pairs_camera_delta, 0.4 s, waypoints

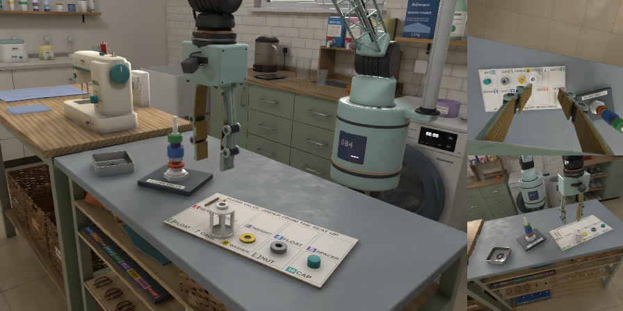R -44 -3 894, -2 94 35, -70 -27 67, 74. Camera 477, 3 -94 -33

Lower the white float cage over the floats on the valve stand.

position x=+20 y=+67 z=-23 rotation rx=-0.8 ry=-0.1 rz=+0.0
